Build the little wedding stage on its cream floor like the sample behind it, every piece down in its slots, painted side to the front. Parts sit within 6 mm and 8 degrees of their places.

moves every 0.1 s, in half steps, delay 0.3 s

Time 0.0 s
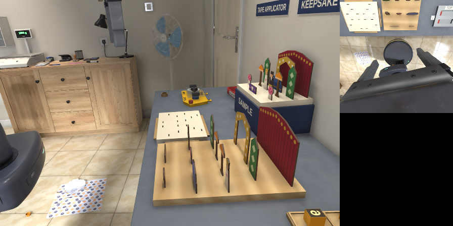C522 R473510369500600500530500405110e389440364

hold
B505501500
B518502500
R503500501 B533504500
B542505500
B539505500
B526503500
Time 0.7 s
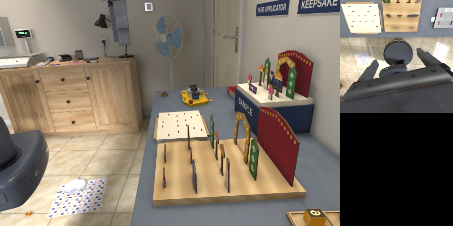C522 R477510371501600500530500405110e392440366

hold
hold
hold
hold
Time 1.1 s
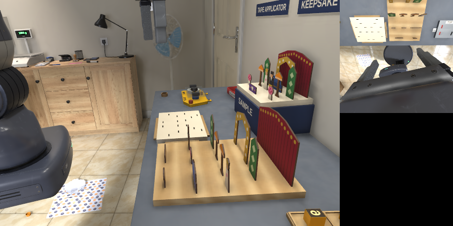C522 R491511378500600500530500405110e407440372

hold
hold
hold
R505500490500492500460
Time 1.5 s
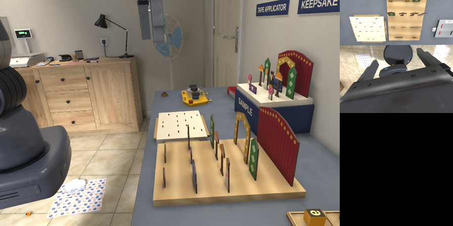C522 R490510377500600500530500405110e406440372

R510504481500484500460
R510526481500476500460
R507550489500468500500
R504562492500464500500
R502564495500462500500
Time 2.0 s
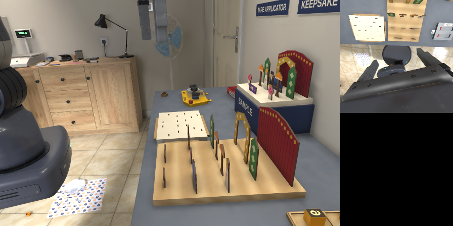C522 R491511375500600500535500406110e407440372

R501566497500462500460
R501568497500460500460
R499566498500462500460
R499568498500462500460
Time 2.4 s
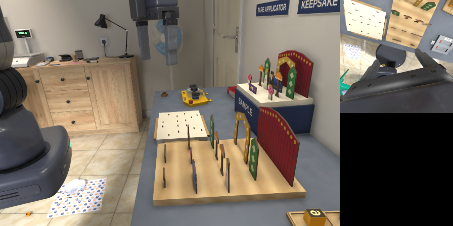C522 R492523373500600500558500419096e411440372

R500564500499462498460
R501564497499462498460
R501566497502462499463
R499568498502462499500
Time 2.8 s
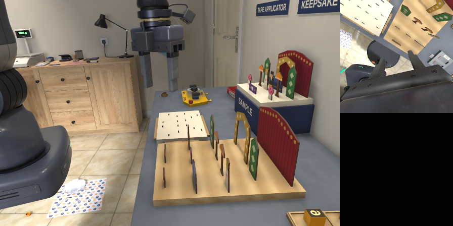C522 R492538373499600500580500440060e417441372

R500568500500462500500
R500564500500462500500
R500564500500462500500
R499560498500464500500
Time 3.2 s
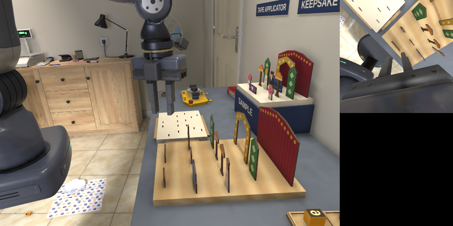C522 R493553373500600500594500465024e425444372

R497546499500472500500
R498530501499482498500
R500516500
R500506500500498500500
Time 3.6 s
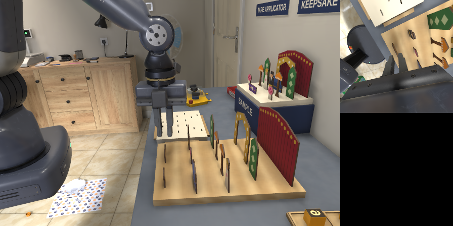C522 R493567373499600500600501493014e434447372

hold
hold
hold
hold
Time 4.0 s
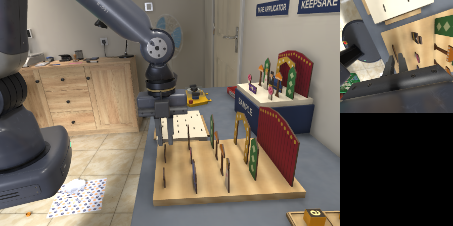C522 R493572373500600500600500501014e437449372

hold
R497498499
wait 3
R497508499
R495518498
R495528498497500499500
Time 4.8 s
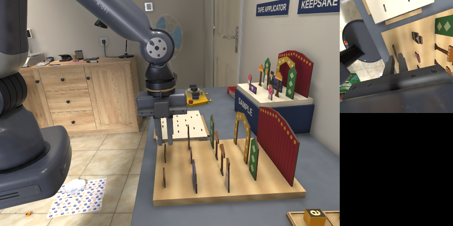C522 R492572373500600500600500501014e437449372

R497532499
R500528500
R499520498
hold
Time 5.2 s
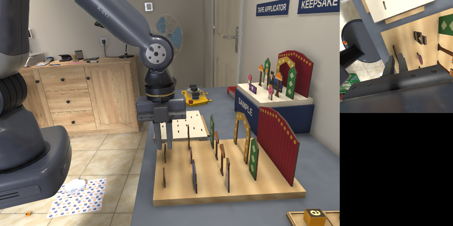C522 R492575373500600499600500501014e439450372

hold
R498500501500500500486
hold
hold
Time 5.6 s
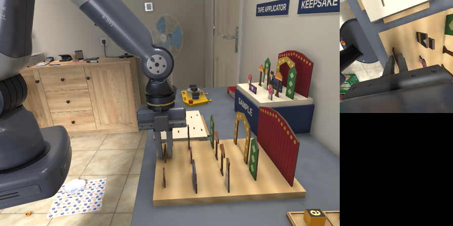C522 R492580373500600499600500501014e443452372

R499498498
hold
hold
hold
hold
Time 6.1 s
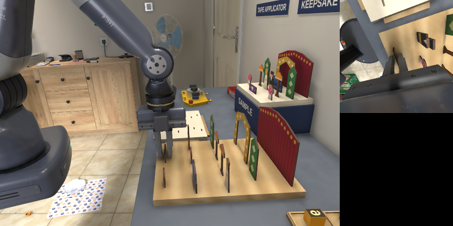C522 R492580373500600499600500501012e443452372

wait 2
R498488501
R498474501
R496462508
R498458522
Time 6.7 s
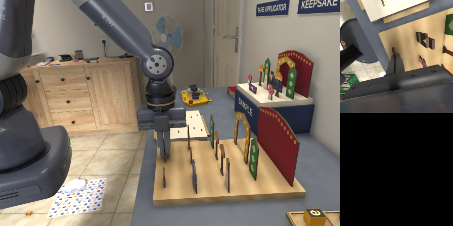C522 R492580373500600499600500501002e443452372

R496466548
R493480573
R493492590
R492498595
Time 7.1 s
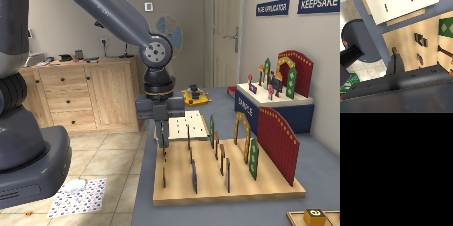C522 R491573375500600499600500501002e437449373

R491500597
R493500596
R492502595
R491506591
